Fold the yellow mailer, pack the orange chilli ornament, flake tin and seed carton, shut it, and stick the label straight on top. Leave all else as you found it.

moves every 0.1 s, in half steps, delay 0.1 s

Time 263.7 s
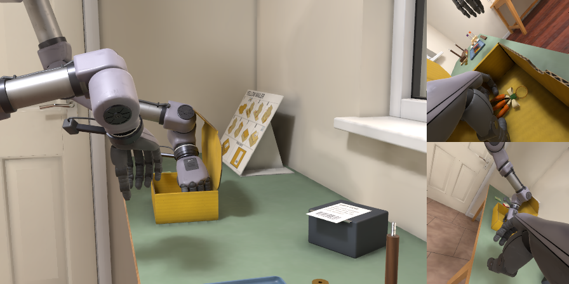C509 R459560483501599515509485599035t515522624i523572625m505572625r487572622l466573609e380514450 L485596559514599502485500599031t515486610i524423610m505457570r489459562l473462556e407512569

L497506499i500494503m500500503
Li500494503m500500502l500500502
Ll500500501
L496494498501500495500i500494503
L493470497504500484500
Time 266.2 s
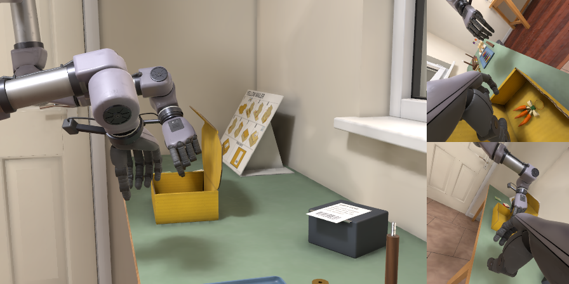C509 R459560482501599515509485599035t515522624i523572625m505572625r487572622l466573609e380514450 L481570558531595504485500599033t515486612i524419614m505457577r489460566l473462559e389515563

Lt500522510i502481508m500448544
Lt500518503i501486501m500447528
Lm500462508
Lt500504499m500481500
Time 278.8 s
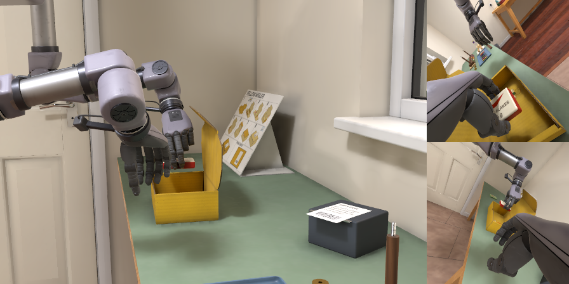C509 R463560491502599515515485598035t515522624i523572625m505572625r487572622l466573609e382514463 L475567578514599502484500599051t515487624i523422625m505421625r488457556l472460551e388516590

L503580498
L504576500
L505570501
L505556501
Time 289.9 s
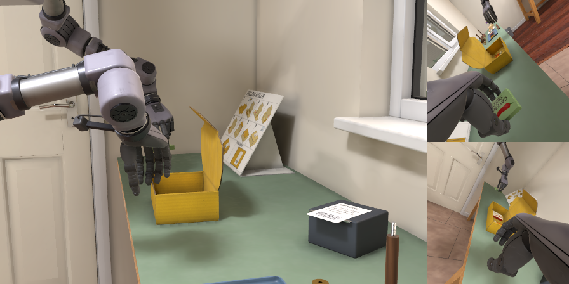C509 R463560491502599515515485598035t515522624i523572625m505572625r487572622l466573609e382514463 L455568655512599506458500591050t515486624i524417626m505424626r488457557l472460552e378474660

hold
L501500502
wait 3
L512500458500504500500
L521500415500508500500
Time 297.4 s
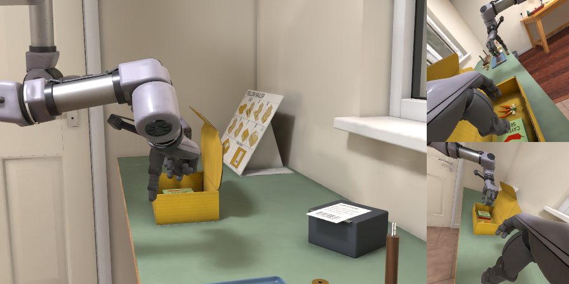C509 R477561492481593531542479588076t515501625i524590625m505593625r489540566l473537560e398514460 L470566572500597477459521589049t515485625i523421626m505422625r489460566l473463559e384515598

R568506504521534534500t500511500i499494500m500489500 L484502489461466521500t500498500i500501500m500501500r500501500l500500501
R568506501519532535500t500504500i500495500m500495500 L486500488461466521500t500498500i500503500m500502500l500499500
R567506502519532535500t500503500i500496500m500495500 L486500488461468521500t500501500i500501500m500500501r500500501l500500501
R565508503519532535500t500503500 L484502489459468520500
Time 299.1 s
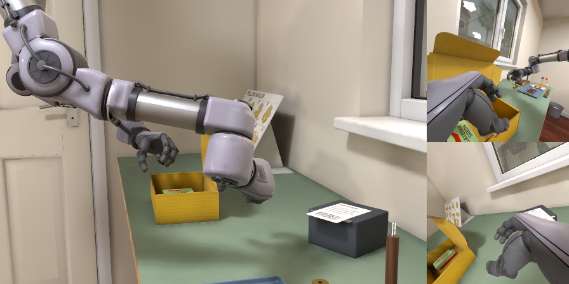C509 R510563496464553577591500542046t515516624i523577625m505577626r489541566l473538560e434504460 L462565563502557418410537523044t515482624i523424625m505423625r489460566l473463560e369510609

hold
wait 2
B500501500
B502508499
B506522498
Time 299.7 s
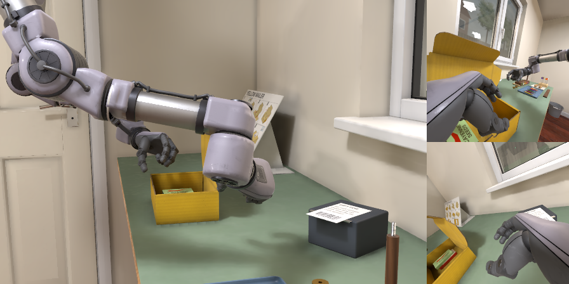C509 R510563496464553577591500542046t515516624i523577625m505577626r489541566l473538560e434504460 L462565563502557418410537523044t515482624i523424625m505423625r489460566l473463560e368510608

B510538497
B513550496
B515555496
B515554496
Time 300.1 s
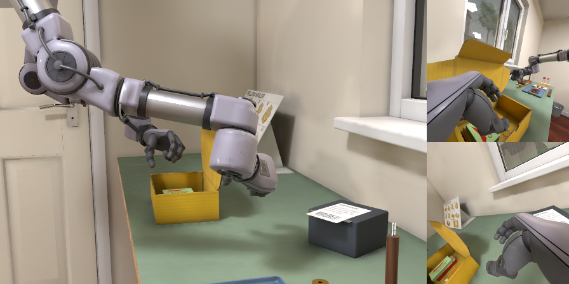C509 R514563511465553577591500541046t515516624i523577625m505577626r489541566l473538560e437504473 L466565579502557418410537524044t515482624i523424625m505423625r489460566l473463560e372510622

B513547496
L499500498 B509535496
B505518498
hold
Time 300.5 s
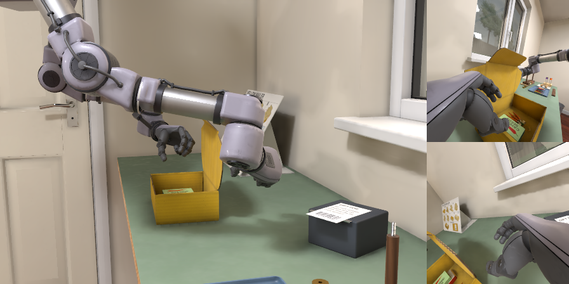C509 R519563528466553577591500541046t515516624i523577625m505577626r489541566l473538560e442504492 L471565596501558418411537525044t515482624i523424625m505423625r489460566l473463560e379510642

hold
hold
hold
hold
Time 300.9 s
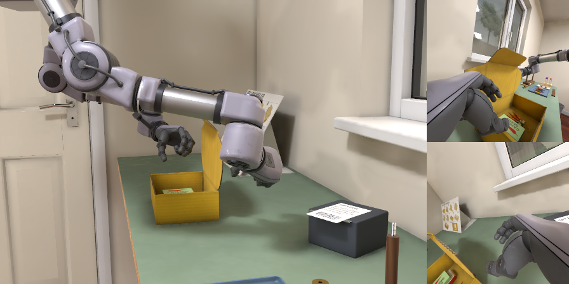C509 R518563527465553577591500541046t515516624i523577625m505577626r489541566l473538560e442504493 L471565596501557418410537525044t515482624i523424625m505423625r489460566l473463560e379510643

L499502498498498501500
L492508495486488508500
L483516491473476517500
L479520489466470521500
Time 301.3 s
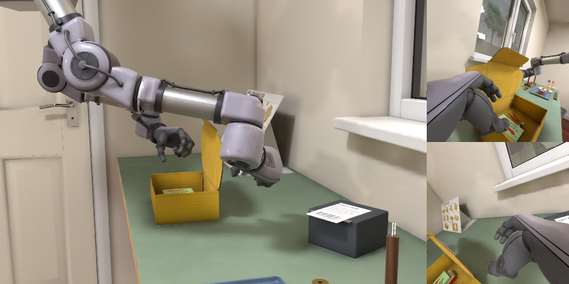C509 R519563527466553577591500541046t515516624i523577625m505577626r489541566l473538560e442504493 L470566595503552415408535518044t515482624i523424625m505423625r489460566l473463560e378510643

L478520487465470519500
L478522487465470519500
L479520489467472520500
L489512493478482513500
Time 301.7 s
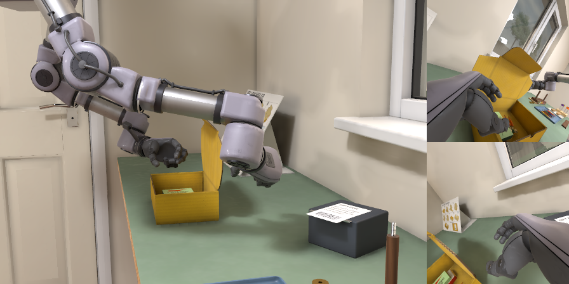C509 R518563527465553577591500541046t515516624i523577625m505577626r489541566l473538560e442504493 L467569592517531406403522490044t515482624i523424625m505423625r489460566l473463560e375509640

L495504496
hold
hold
R505500501 L501516497
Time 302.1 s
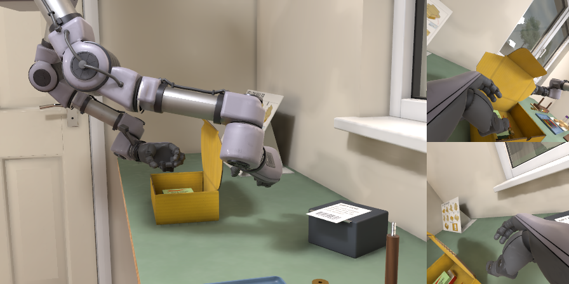C509 R518563528465553577591500541046t515516624i523577625m505577626r489541566l473538560e442504493 L466570591521525406403517483044t515482624i523424625m505423625r489460566l473463560e373510638

R513500502 L504530495500498500500
R513500502 L505532492
L503528493
L499528494
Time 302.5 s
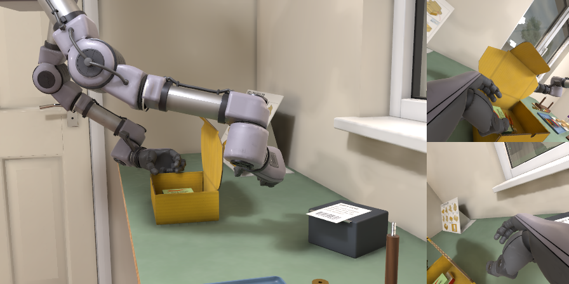C509 R520563528466553577591500541046t515516624i523577625m505577626r489541566l473538560e444503494 L466575590522525406403517482043t515482624i523424625m505423625r489460566l473463560e377511636

L499528494t498501500
R500500500 L497526495t495502500m500501500
Lt495502500
R499500498500498500500 L493522497t494503500
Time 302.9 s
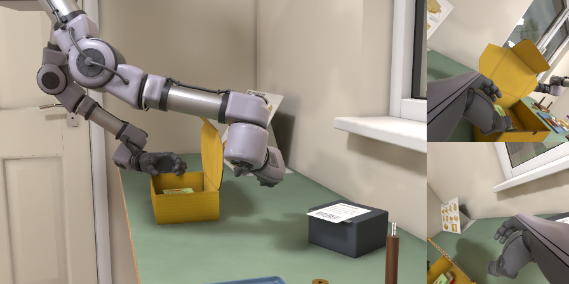C509 R520563528466553577591500541046t515516624i523577625m505577626r489541566l473538560e444503494 L467577590522524405403519483043t521481624i523424625m505423625r489460566l473463560e380512635

Lt490503500
Lt489503500
Lt488503500
Lt490504500
R500498496 Lt489504500
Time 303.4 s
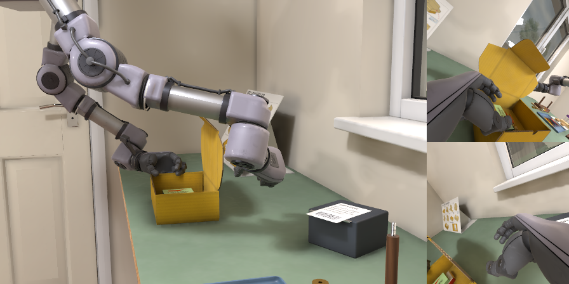C509 R520563528465553577591500541046t515516624i523577625m505577626r489541566l473538560e445503494 L467577590521524405403519483043t521481624i523424625m505423625r489460566l473463560e380512635

R499498494 Lt488504500
hold
R498500497 Lt487505500m500501500
R498500497 Lt486505500
Lt485505499
R494500506 Lt485504499
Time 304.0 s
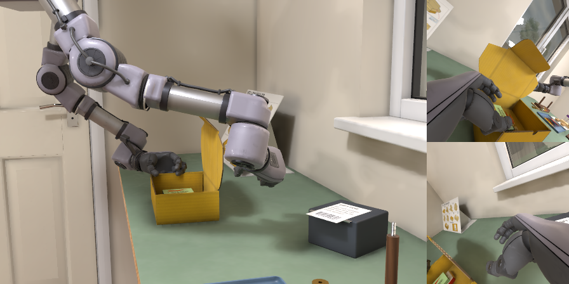C509 R520563528465553577591500541046t515516624i523577625m505577626r489541566l473538560e445503494 L467577590521524405403519483044t521482625i523424625m505424625r489460566l473463560e380512635

R483500529 Lt484504499
R470500544 Lt483504499
R463500532
R459498509 Lt482504498
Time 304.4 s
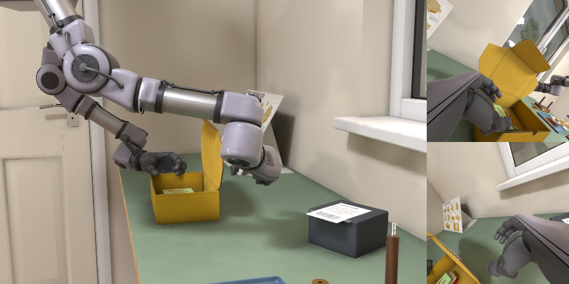C509 R517563533465553577591500541046t515516624i523577625m505577626r489541566l473538560e440506496 L467577590521524405403518483043t520482625i523424625m505424625r489460566l473463560e380512635

R455498495
R455500492 Lt482505498
R455502495
R456502505 Lm500500501
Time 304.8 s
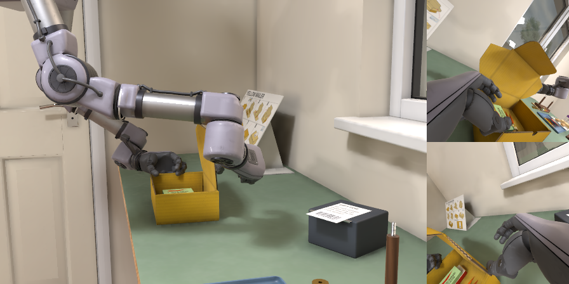C509 R509563534465553577591500541045t515517624i523577625m505577626r489541566l473538560e429510496 L467577590521524405403518483043t520482624i523424625m505424625r489460566l473463560e379512635

R462498518
R469492530t501501500i500498500m500497499
R478490537t501503500i500496500m500494499
R485492537t501502501i500495500m500495500
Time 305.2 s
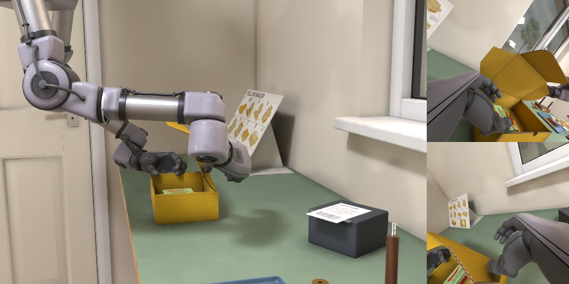C509 R502562537465554577591500541041t514521624i523577625m505577625r489541566l473538560e420513497 L467576590521524405403518483044t519483624i523424625m505425626r489460566l473463560e379512635

R492496533t500501501i500496500m500496500 Lm500499500
R493498527t500501501i500496500m500496500
R493500523t500501500i500496500m500495500
R493500519t500502500i500496500m500495500
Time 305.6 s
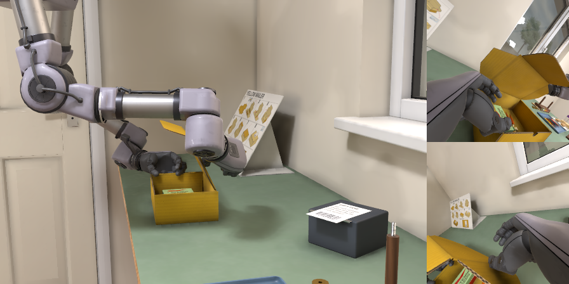C509 R501561543465553577591500541029t515527624i523571625m505571625r489541566l473538560e418514502 L467576590521524405403518483044t519483624i523424625m505424625r489460566l473463560e379512635

R493502516t500502500i500496500m500496500
R495502515t500502501i500496500m500495500
R497502514t500502501i500496500m500495500 Lt482505499
R498502513t500502500i500496500m500495500
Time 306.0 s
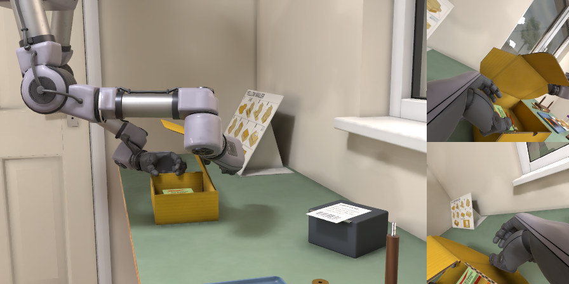C509 R500560547465553577591500542019t515531624i522566625m505565625r489541566l473538560e417515505 L467576590521524405403517483044t519483624i523424625m505424625r489460566l473463560e379512635

R497502511t500503500i500496500m500495500
R499502510t500503500i500496500m500495500 Lm500498500
R498502508i500496500m500495500
R500502507t500502501i500495500m500495500
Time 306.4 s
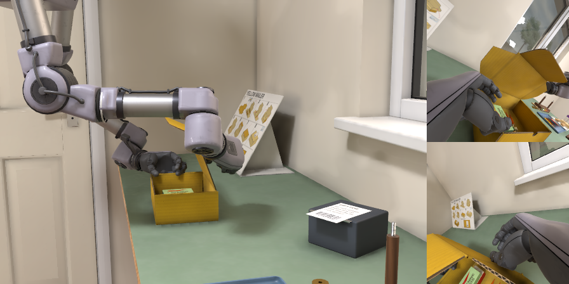C509 R500561550465553577591500542009t515536624i522562625m505559625r489541566l473538560e417515507 L467576590521524405403517483044t519483625i523424625m505424625r489460566l473463560e379512635

R501502506t500502500i500495500m500495500
R501502506t499503500i500495500m500495500
R503500505t499504500i500495500 Lt482506498
R502500503i500495500
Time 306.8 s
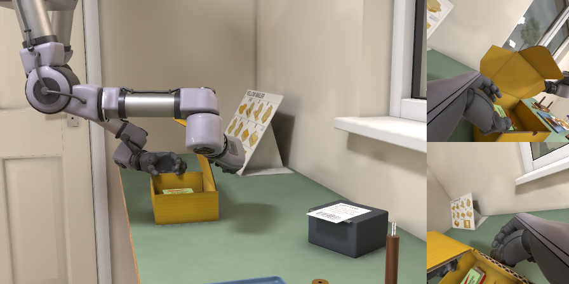C509 R500561552465553577591500542000t515539624i521556625m505553625r489541566l473538560e418515509 L467576590521524405403517483044t519483625i523424625m505424625r489460566l473463560e379512635

R504502502t501500500i500499500
R502502503t501507497i500496498m500496498r500500499l500500499 Lm500499501
Rt502515494i499492497m500492496r500500497l500500497
Rt502518493i499490496m500491495
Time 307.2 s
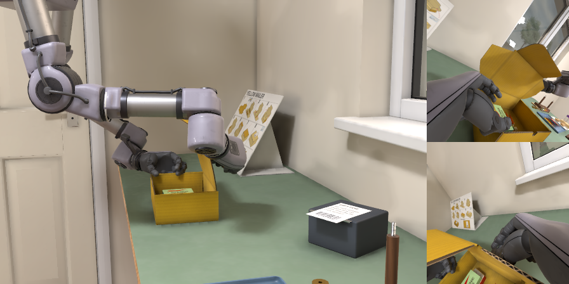C509 R501561553465553577591500542000t515541624i521553625m505551625r489540566l473538560e419514509 L467576589521524405403517483044t519483625i523424625m505424625r489460566l473463560e379512635

Rt501508497i500495498m500496498r500500497 Lt482506498
Rt501504499i500498499m500499499l500500499
R497500495t500492501i501508501m500510501r500500501
R495500491t500477501i502521501m500525502r500500503l500500502
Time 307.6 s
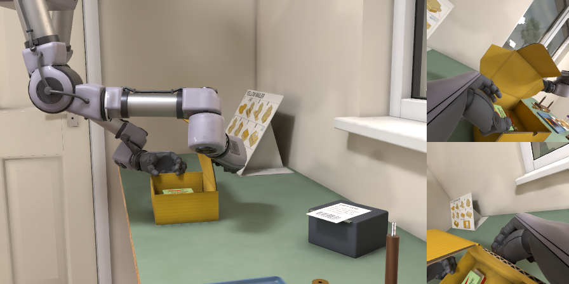C509 R502561553465553577591500541000t515543623i521553625m505549625r489541563l473538557e419514510 L467576590521524405403517483044t519483624i523424625m505424625r489460566l473463560e379512635

R492500491t500472501i502525500m500528501l500500503
R492500491t500472500i502520500m500521500r500500502
R492502491t500478499m500510499
R493502488t500482499i500504500 Lt482506499
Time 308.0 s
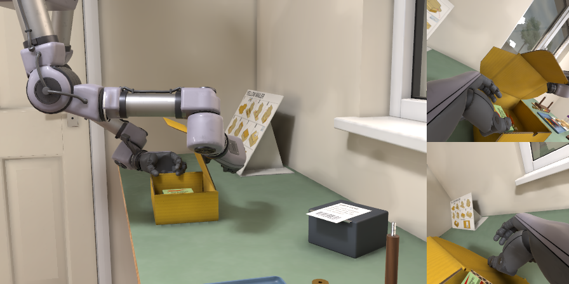C509 R501561552465553577591500541039t515522624i523576626m505576626r489541565l473538559e418514509 L467576590521524405403517483044t519483624i523424625m505424625r489460566l473463560e379512635

R491502489t499484499 Lm500498500
R490502487t499487499m500501500
R492502486
R496502481t498492500 Lt482506498
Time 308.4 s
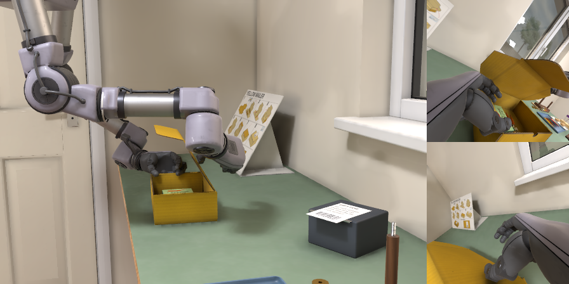C509 R500560550465553577591500541055t516510623i524580626m505580625r489540566l473538560e417515507 L467576589521524405403517483044t519483625i523424625m505424625r489460566l473463560e379512635

R497502479500500500500t498495500
R497504476t497496500
R496504474t497497500
R500506469t497498500 Lm500498500
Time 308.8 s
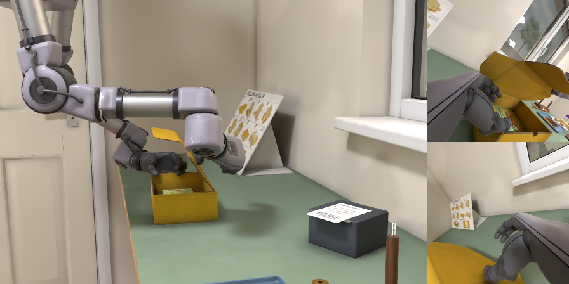C509 R500560547465553577591500541057t516509624i524580626m505580625r489540566l473538560e417514504 L467576589521524405403517483044t519483625i523424625m505424625r489460566l473463560e379512635

R501508460t497498500
R501510448t497498500
R494508436t498498501
R492506440
